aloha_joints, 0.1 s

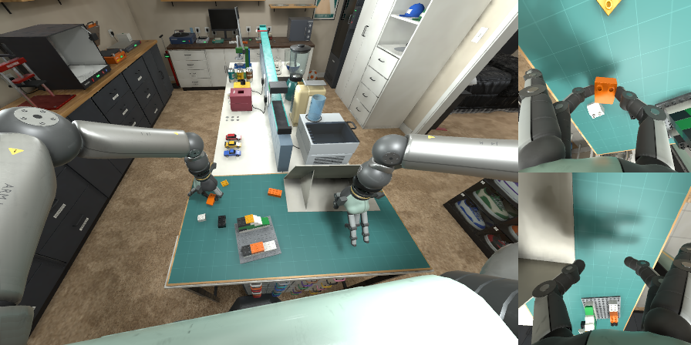R joints 111 72 -129 127 -71 -6 -43, 377 -359 133, 0 0 -100, -100 -8 0, 59, tips 0 -39 145, 23 102 129, 0 38 146, -23 102 129. L joints 98 17 -130 84 -53 11 -139, 574 132 69, 1 -1 -100, -45 -89 0, 24, tips 0 23 144, 23 -92 138, 0 -19 147, -23 -96 135. Torso joints 875. Base. Camera 133 -13 718, 64 -10 -76, -15 -99 0
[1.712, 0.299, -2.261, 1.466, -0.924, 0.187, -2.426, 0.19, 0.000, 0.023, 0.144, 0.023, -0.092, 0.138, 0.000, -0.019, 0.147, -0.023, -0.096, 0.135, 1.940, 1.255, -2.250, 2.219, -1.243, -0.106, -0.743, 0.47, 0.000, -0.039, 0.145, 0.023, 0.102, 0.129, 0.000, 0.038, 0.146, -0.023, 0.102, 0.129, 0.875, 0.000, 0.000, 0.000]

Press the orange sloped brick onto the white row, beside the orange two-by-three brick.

[1.724, 0.312, -2.143, 1.598, -1.038, 0.127, -2.027, 0.08, 0.000, -0.007, 0.129, 0.023, -0.090, 0.139, 0.000, 0.026, 0.118, -0.023, -0.089, 0.140, 1.940, 1.255, -2.250, 2.218, -1.243, -0.106, -0.744, 0.48, 0.000, -0.040, 0.145, 0.023, 0.102, 0.130, 0.000, 0.038, 0.146, -0.023, 0.102, 0.129, 0.875, 0.000, 0.000, 0.000]
